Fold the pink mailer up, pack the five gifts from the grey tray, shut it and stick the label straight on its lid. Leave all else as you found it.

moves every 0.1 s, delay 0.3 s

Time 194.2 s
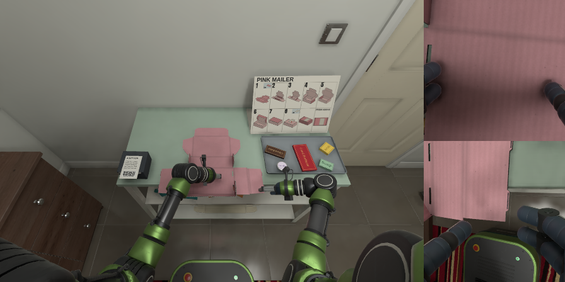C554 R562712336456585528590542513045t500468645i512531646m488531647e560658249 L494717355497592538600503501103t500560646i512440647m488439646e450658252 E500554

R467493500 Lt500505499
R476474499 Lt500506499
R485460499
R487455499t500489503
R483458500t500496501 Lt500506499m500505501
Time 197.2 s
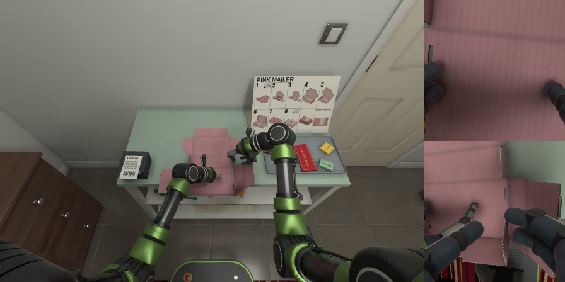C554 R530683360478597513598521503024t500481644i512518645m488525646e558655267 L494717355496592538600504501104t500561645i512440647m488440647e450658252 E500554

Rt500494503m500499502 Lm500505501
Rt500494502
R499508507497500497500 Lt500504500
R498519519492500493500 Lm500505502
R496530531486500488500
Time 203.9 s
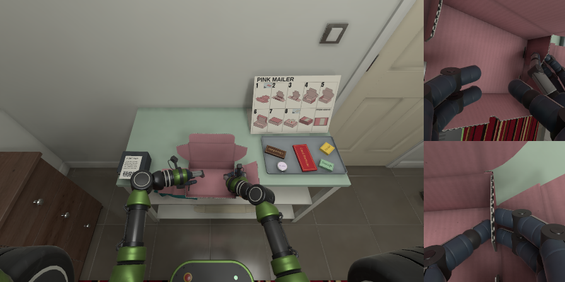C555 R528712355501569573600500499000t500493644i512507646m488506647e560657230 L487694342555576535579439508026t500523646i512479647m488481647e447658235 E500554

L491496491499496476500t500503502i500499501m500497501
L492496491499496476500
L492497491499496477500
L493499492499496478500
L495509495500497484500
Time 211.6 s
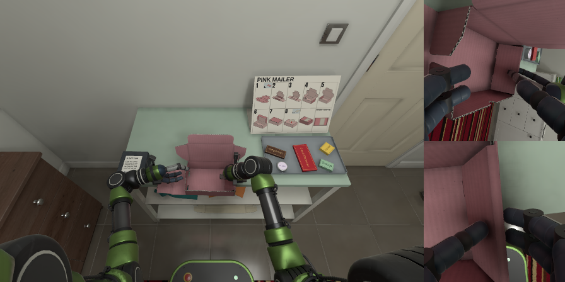C555 R525709348506596526600494496015t500485642i512517645m488517645e557658247 L470692346578555531556417507045t500531646i512469647m488469647e445658248 E500554

R506507498500499506500t500508498i500493499m500494499 L478516484504509521500
R508505498500497511500t500508498i500493499m500494499 L480521487505507521500
R508505498500497514500t500508498m500493499 L482525490507507521500
R508505498500496515500t500509497i500492498m500493498 L484526491507506522500
R507505498500496514500t500510497m500493498 L488520493506505517500
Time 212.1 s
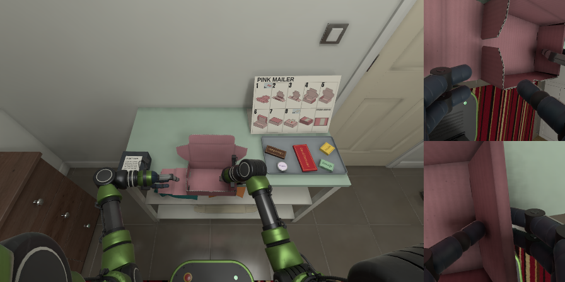C555 R526713348511596526599490495017t500483643i512518645m488518645e557658247 L459696338562575524578437494045t500531646i512470647m488469647e445658247 E500554

R505505498500497512500t500512496i500492498m500492498 L493512496
R504504498500498508500t500513495
Rt500515494
R502504498t500516494i500492498m500492498
hold
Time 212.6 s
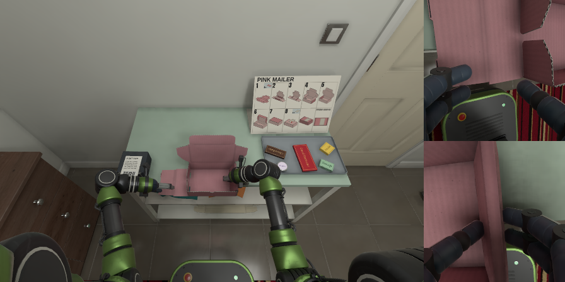C555 R528713348491596527600510500015t500483644i512515645m488515645e557658246 L453705336545585527589458484045t500531646i512470647m488469647e447658244 E500554

Rt500517493i500491497m500491497
hold
Rt500518491i500489496m500489496
hold
Rt500520491m500488496
Rt500520491i500488496
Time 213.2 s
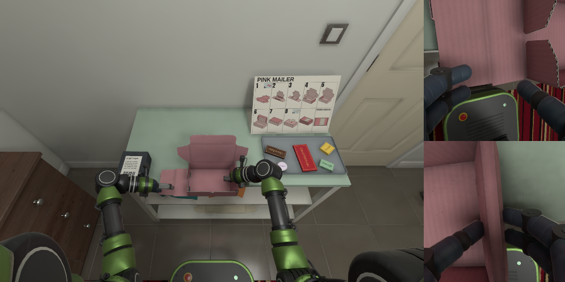C555 R528713347489596527599512501015t500483644i512515645m488515645e557658246 L453705336545585527589458484045t500531646i512470647m488469647e447658244 E500554

L501501498
Rt500521490i500487495m500487495
Rt500522489i500486495m500486495 L501501498
hold
Rt500523488i500485494m500485494
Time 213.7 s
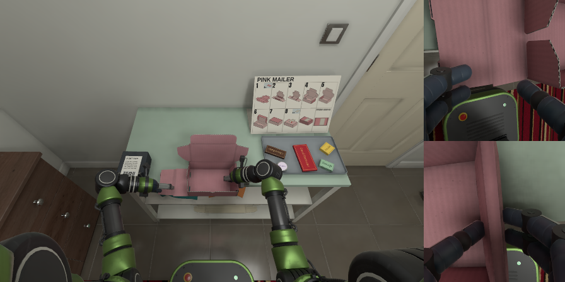C555 R528713347489596527599511501014t500484643i512515645m488515645e557658246 L453705335545585527589458484045t500531646i512470647m488469647e447658244 E500554

Rt500523489i500484494m500484494
hold
Ri500486494m500485494
Ri500485494m500484494
Rt500515493i500487495m500486495
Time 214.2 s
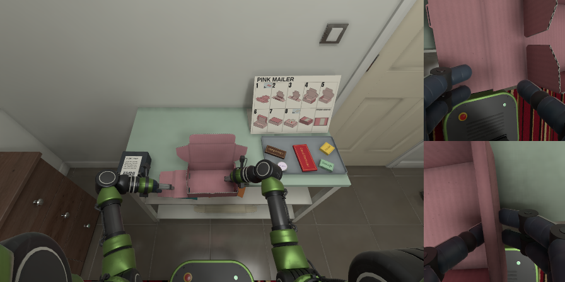C555 R528714347489596526599511501004t500491640i512511644m488512644e557658246 L453705335545585527589458484045t500531646i512470647m488469647e447658243 E500554

Rt500506497i500495498m500494498
Rt500500499i500501500m500501500
Rt500499500i500502500m500502500
Ri500502500m500502500
hold
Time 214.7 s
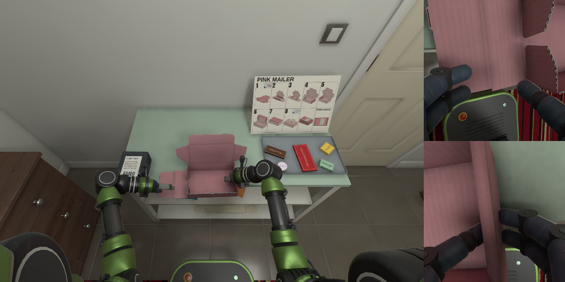C555 R528714347489596526599511501005t500490641i512511644m488512644e557658246 L453705335545585527589458484045t500531646i512470647m488469647e447658243 E500554

R501500499t500499500i500502500m500502500
R502485500500499502500t500485502i500514501m500514501
R504466501501498504500t500470503i500523502m500524502
R512457506502495509500t500465503i500530502m500529502
R522463511503493513500t500468502i500531501m500530501
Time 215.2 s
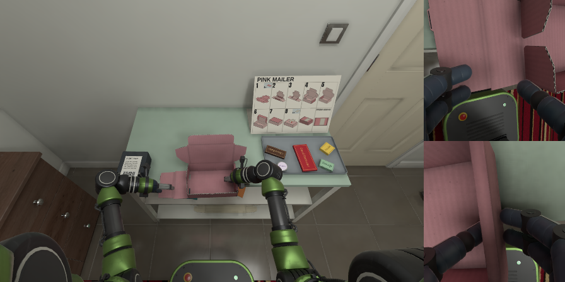C555 R528714347489596526599512501010t500488641i512514644m488516644e557658245 L453705335545585527589458484045t500531646i512470647m488469647e447658243 E500554

R534483518503492517500t500476501i500527501m500525501
R542504524503492517500i500517500m500516500
R538515520503494513500
R526516512502496508500
R513516503
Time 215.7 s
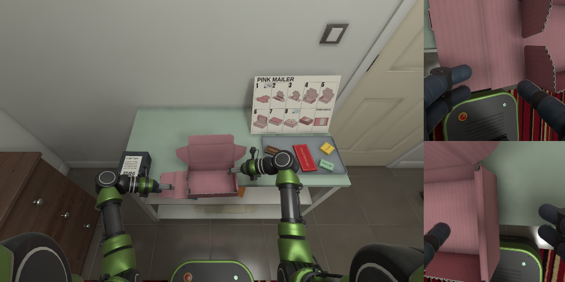C555 R536701351471592527596527509094t500444646i512555647m488555647e558658250 L453705335545585527589458484045t500531646i512470647m488469647e447658243 E500554

R505516500t500499500m500501500
R502518499i500501500
R501518499
R501519499 L500501499
R500523499
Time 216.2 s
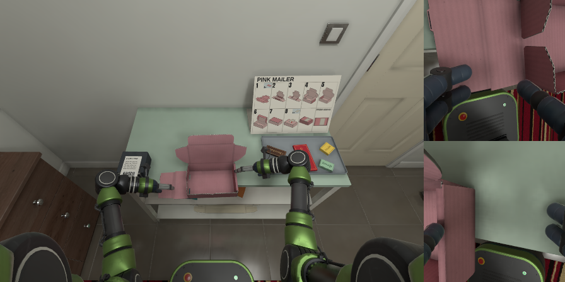C555 R544708355461588528592536514103t500439646i512559647m488559647e561657258 L453705335545585527589458484045t500531646i512470647m488469647e447658243 E500554

R499523498t500506502
Rt500510503
Rt500515504
Rt500518505
Rt500521505m500501500
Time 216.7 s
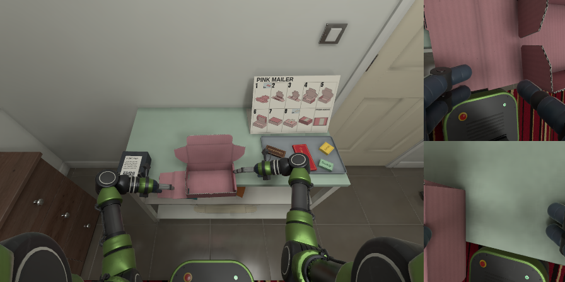C554 R545712357457586529590540514115t500427642i512560647m488559647e562656261 L453705336545585527589458484045t500531646i512470647m488469647e446658244 E500554

Rt500523505
Rt500525506
Rt500527506
Rt500529506
R497511497t500531506m500499501
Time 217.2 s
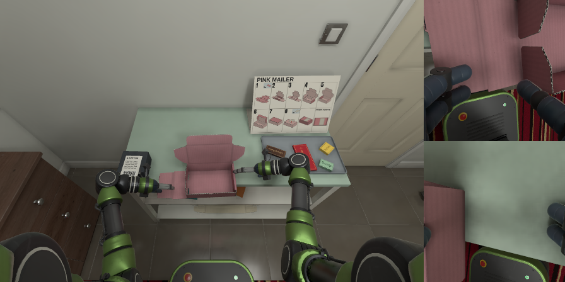C554 R545711357458586528591540514115t500428642i512560647m488561646e562656262 L453705336545585527589458484045t500531646i512470647m488469647e447658245 E500554

R498503497t500533505m500498501
R498495497t500534505
R499489498t500533504
R497488499500501492500t500529503
R492489500500501490500t500521501
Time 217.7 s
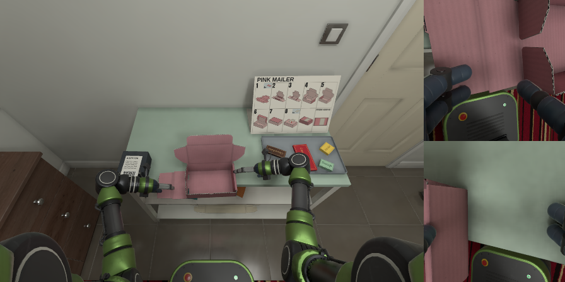C554 R544710357457586528590541514109t500434644i512560647m488560647e562656261 L453705336545585527589458484045t500531646i512470647m488469647e447658244 E500554

R490492500500500491500t500513500
R492496500500500493500t500505500
Rt500498500
Rt500492500
Rt500488499
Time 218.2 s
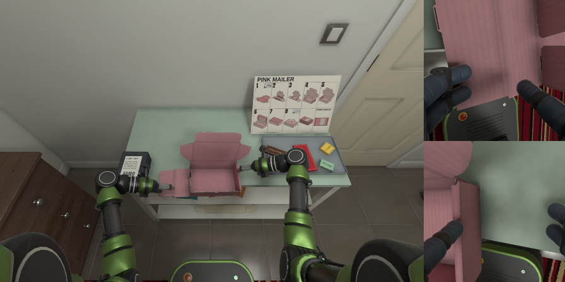C555 R542705356464589527593533514082t500460648i512560647m488560647e561657258 L453705335545585527589458484045t500531646i512470647m488470646e447658243 E500554

Rt500486499
Rt500486498
Rt500489498
R500500498
hold
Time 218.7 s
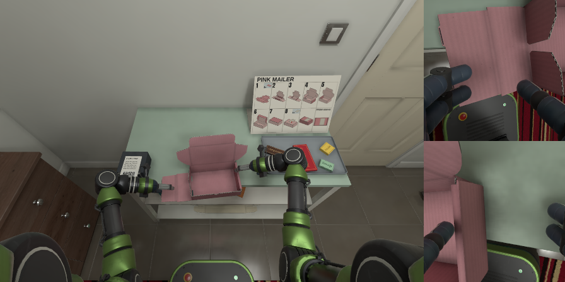C555 R541705356466590527594531514095t500448647i512560647m488560647e560657257 L453705335545585527589458484045t500531646i512470647m488470646e447658243 E500554

R500500498
hold
hold
R506501504500496500500
R512501509500493500500
R512504510501493500500
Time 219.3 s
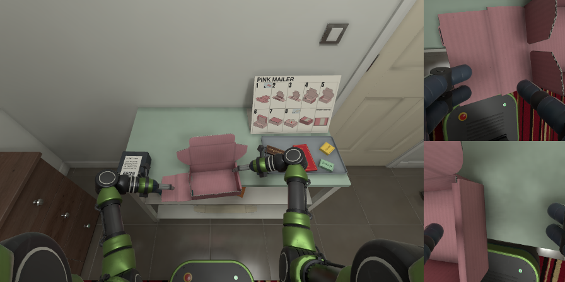C555 R541705356466590527594531514104t500439645i512560647m488560647e560657257 L453705335545585527589458484045t500531646i512470647m488470646e447658243 E500554

R508508506
R503512501
R502514499
R501515499
R502517499
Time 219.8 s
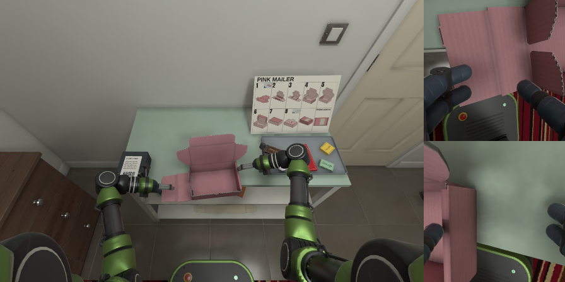C555 R545706358464590526593531521104t500439645i512560647m488560647e562656262 L453705335545585527589458484045t500531646i512470647m488470646e447658243 E500554

R501521498499500499500
R501523498t500506502
R500522497t500510504
Rt500514505
Rt500518506
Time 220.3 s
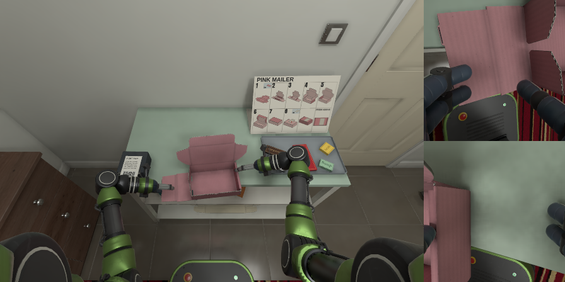C554 R546710360461589526592534521112t500431643i512560647m488560647e563656265 L453705335545585527589458484045t500531646i512470647m488470646e447658244 E500554

Rt500522507
Rt500525507
Rt500528507
Rt500530506
Rt500532506
